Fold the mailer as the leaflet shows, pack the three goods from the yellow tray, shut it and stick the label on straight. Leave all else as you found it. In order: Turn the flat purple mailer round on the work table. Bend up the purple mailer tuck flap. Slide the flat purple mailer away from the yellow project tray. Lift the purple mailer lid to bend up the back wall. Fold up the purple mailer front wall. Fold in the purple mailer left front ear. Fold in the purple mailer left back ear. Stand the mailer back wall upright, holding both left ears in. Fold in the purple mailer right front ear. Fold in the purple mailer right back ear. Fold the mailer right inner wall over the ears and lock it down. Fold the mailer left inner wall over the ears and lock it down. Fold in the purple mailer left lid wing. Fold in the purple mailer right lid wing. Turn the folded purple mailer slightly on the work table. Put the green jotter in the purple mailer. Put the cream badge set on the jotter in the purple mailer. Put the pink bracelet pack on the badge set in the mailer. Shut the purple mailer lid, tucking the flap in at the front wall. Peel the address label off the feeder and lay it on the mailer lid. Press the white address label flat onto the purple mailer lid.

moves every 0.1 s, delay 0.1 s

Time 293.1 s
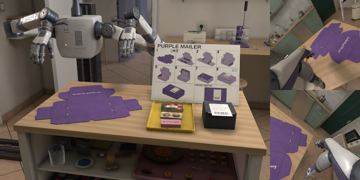C520 R388584595500600500480500402096t515488623i521606624m504606625r487607622l472604602e324556663 L485585629500600500520500598096t515512623i521394624m504394625r487393622l472396602e532593696

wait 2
L499500498
L497501496500499500500
L495502494499498501500e499500497
L494502491498498502500e497501495
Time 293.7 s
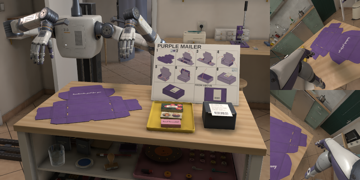C520 R388584595500600500480500402096t515488623i521606624m504606625r487607622l472604602e324556663 L483586628500600500519501598096t515512623i521394624m504394625r487393622l472396602e533592696

L492503488498497502500e497499493
L491503486498497501500e498496492
L489504485498496501500e498496491
L488505483498496502500
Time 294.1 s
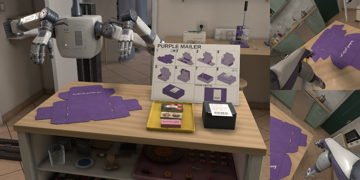C520 R388584595500600500480500402096t515488623i521606624m504606625r487607622l472604602e324556663 L480587622498600497514503599096t515512623i521394624m504394625r487393622l472396602e532591692

L487505481497495502500
L487506480496495502500
L487507480496495502500e498495492
L486508480496495502500e499491493
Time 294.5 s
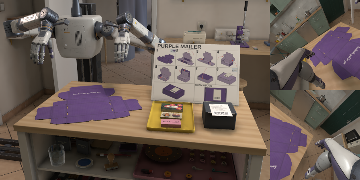C520 R388584595500600500480500402096t515488623i521606624m504606625r487607622l472604602e324556663 L474590613495600492507508599096t515512623i521394624m504394625r487393622l472396602e531588688

L487508480495495502500e499491494
L488508480495495502500e499490493
L490509480495495502500e500489494
L491510481494495501500e500489495
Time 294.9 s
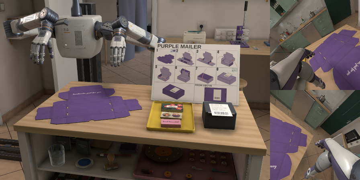C520 R388584595500600500480500402096t515488623i521606624m504606625r487607622l472604602e324556663 L470593605494599486500514599096t515512623i521394624m504394625r487393622l472396602e530585686

L492510482494495501500e500489496
L493510483495496502500e500490497
L495511485495497502500e500490498
L497512486495497501500e500491498
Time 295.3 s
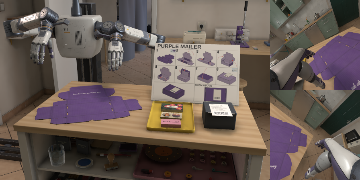C520 R388583595500600500480500402096t515488623i521606624m504606625r487607622l472604602e324556663 L467597597493597478494522597096t515512623i521394624m504394625r487393622l472396602e530581684

L499511487495497501500e501490499
L499510489495497501500e501489499
L500510490496498501500e500492499
L501510492497498501500e501493500
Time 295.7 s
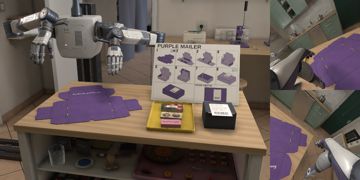C520 R388584595500600500480500402096t515488623i521606624m504606625r487607622l472604602e324556663 L467602591493595470489529595096t515512623i521394624m504394625r487393622l472396602e530576683

L502510493497499501500e501494501
L502508494497499500500e502494501
L502508496498499500500e501496501
L502506496498499501500e501496501
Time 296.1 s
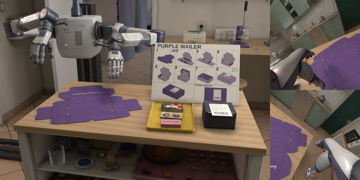C520 R388584595500600500480500402096t515488623i521606624m504606625r487607622l472604602e324556663 L467605589494594467487532594096t515512623i521394624m504394625r487393622l472396602e531574683

L502505497e501496501
L501504498499500500500e501499501
Le500500500
L500501500
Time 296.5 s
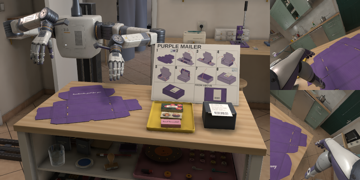C520 R388584595500600500480500402096t515488623i521606624m504606625r487607622l472604602e324556663 L468607587493593465487534593096t515512623i521394624m504394625r487393622l472396602e531573683

hold
hold
R508515491496494499500 L499506500
R517529483491489497500 L498512499
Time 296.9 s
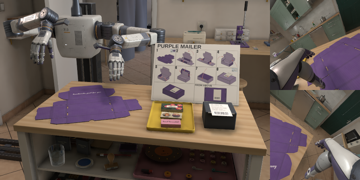C520 R389585593501600498483498401096t515488623i521606624m504606625r487607622l472604602e324557663 L468608588493593465487534593096t515512623i521394624m504394625r487393622l472396602e531573683

R520536479490487496500 L498515498
R520536479489486496500 L498515498
R520535479489486496500 L498514499
R521535479489486496500 L498514499500499501500
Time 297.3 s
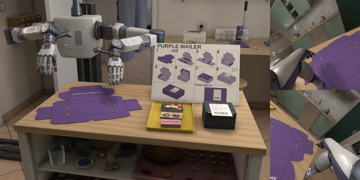C520 R397599585507599486500486401096t515488623i521606624m504606625r487607622l472604602e324565662 L467614587493593465487534593096t515512623i521394624m504394625r487393622l472396602e530574683

R520536479489487496500 L499513499
R520537480489487496500 L499514499
R517539483491489497500 L499514500
R512538487493492498500 L499513500
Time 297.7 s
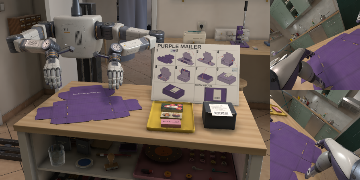C520 R407616576517595473519470407096t515488623i521606624m504606625r487607622l472604602e327579662 L466620587493593465486534593096t515512623i521394624m504394625r487393622l472396602e530576681

R506525493496496498500 L500508500
R503510498498498499500 L500503500
Re500505501
hold
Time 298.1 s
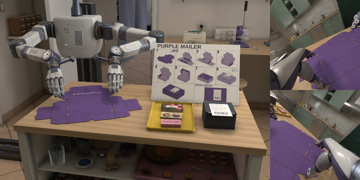C520 R409622574520593470522466409096t515488623i521606624m504606625r487607622l472604602e328584662 L466623587493593465486534593096t515512623i521394624m504394625r487393622l472396602e529577681

hold
hold
hold
R499503500 L500504501
R499508500 L499508501
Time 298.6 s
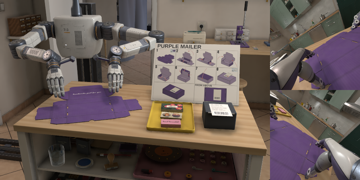C520 R409622574520593470522466409096t515488623i521606624m504606625r487607622l472604602e328585663 L466622587493593465486534593096t515512623i521394624m504394625r487393622l472396602e529577681

R499511500 L499510500
R500510500 L500510499
R500508500 L500508500
R501506502 L501506501
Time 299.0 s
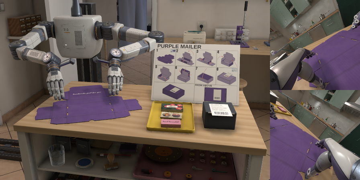C520 R408626574520593470522466409096t515488623i521606624m504606625r487607622l472604602e328587663 L466626587493593465486534593096t515512623i521394624m504394625r487393622l472396602e529578681

R503504508 L504504502
R505502517 L508502503
R509500527 L512502505
R512500534 L515502506
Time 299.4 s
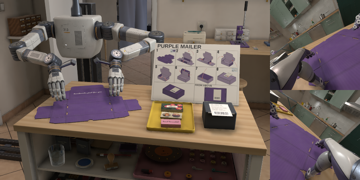C520 R409628579520593470522466409096t514488623i521606624m504606625r487607622l472604602e325589664 L468627588492593465486534593096t516512623i521394624m504394625r487393622l472396602e530577683

R515500537 L516502506t498500500
R516501536 L515502505
R516501534 L514502503
R517501533 L514502502
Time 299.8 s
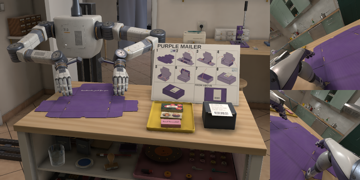C520 R415628594520593469522465409096t514488623i521606624m504606625r487607622l472604602e323591665 L474627590492593465486534593096t516512623i521394624m504394625r487393622l472396602e533575688

R518500532 L513502501t498500500
R519500531e508508500 L512502500t497500500
R519500530t501499500e510509500 L510502500
R520500529 L509502499
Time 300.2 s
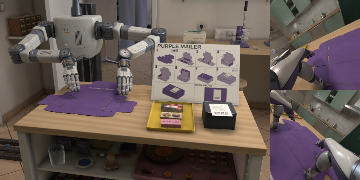C520 R422628608520593469522465409096t515488623i521606624m504606625r487607622l472604602e326595665 L479627591492593465485534593096t516513623i521394624m504394625r487393622l472396602e534574691

R520501527 L507502498t498500500
R520501526 L506502498
R521501524e517493494 L505502497
R521500523t501500500e518489493 L504502497
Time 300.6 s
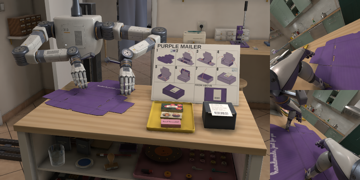C520 R430628620520593470522466409096t515487623i521606624m504606625r487607622l472604602e332595664 L481627590492593465486533593096t515513623i521394624m504394625r487393622l472396602e535574692

R521500521e519494495 L503502496
R521500520 L501502496t499498501
R521501519 L499502496t500498501
R520500518t501500500 L497500496t501500500
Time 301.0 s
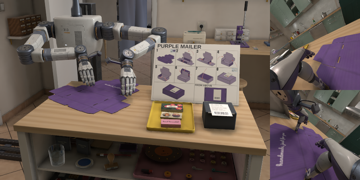C520 R439628630520593470522466409096t515488623i521606624m504606625r487607622l472604602e341594663 L482628589492593465486533593096t513512623i521394624m504394625r487393622l472396602e534574691

R520500517 L496499496t502500500
R520501515 L495500496
R516501511 L495500497
R511499508 L496499498e498498495
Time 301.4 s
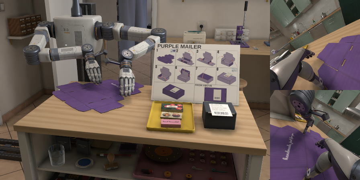C520 R447628637520593470522466409096t515488623i521606624m504606625r487607622l472604602e349594663 L480628587493593465486534593096t515513623i521394624m504394625r487393622l472396602e533575689

R506494504 L498494499
R502488501 L499488499
R500481500 L500481500
R500478500t499500500 L500477500
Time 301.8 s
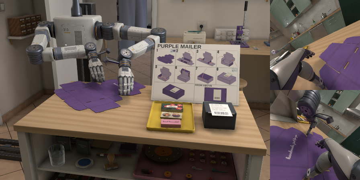C520 R449624638520593470522466409096t516488623i521606624m504606625r487607622l472604602e351592663 L479625587493593465486534593096t515513623i521394624m504394625r487393622l472396602e533574689

R500484500 L500484500
hold
hold
hold
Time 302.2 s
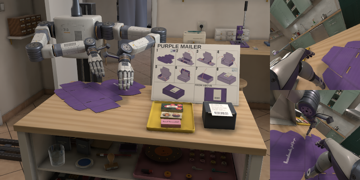C520 R449619638520593470522466409096t515488623i521606624m504606625r487607622l472604602e351590662 L479619587493593465486534593096t515513623i521394624m504394625r487393622l472396602e534573690

hold
hold
R500497500e500496500 L500497500e500496500
R500491500e500490500 L500491500e500490500
R500485500e500484500 L500485500e500484500
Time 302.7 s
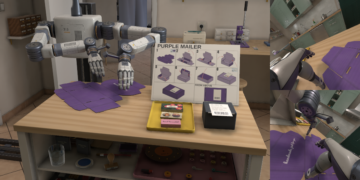C520 R449618638520593470522466409096t515488623i521606624m504606625r487607622l472604602e351589662 L479618586493593465486534593096t515513623i521394624m504394625r487393622l472396602e534572690

R500480500e500479500 L500479501e500479501
R500475500e500476500 L500475501e500477501
R500471500e500474499 L500471500e500476501
R500474500e500476499 L500474500e500477500
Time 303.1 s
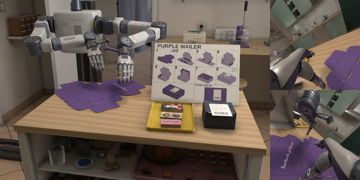C520 R449607638520593470522466409096t515488623i521606624m504606625r487607622l472604602e351578662 L479607587493593465486534593096t515513623i521394624m504394625r487393622l472396602e534562690

R500479500e500479500 L500478500e500479500
R500480500e500479500 L500480500e500480500
R500478500e500478500 L500479500e500479500
R500478500e500479500 L500478500e500478500
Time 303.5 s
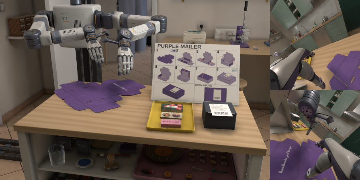C520 R449597638520593470522466409096t515488623i521606624m504606625r487607622l472604602e351568662 L479597587493593465486534593096t515513623i521394624m504394625r487393622l472396602e534553690

R500479500e500479500 L500479500e500478500
R500480500e500479500 L500480500e500479500
R500480500e500479500 L500480499e500479500
R500480500e500479500 L500480500e500479500
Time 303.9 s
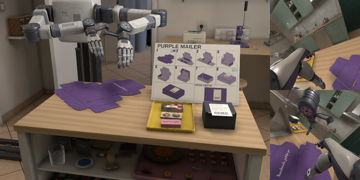C520 R449589638520593470522466409096t515488623i521606624m504606625r487607622l472604602e351561662 L479590587493593465486534593096t515513623i521394624m504394625r487393622l472396602e534546690

R500480500e500480500 L500480500e500480500
R500480500e500481500 L500480500e500480500
R500481500e500481500 L500481500e500481500
R500484500e500482500 L500483500e500482500
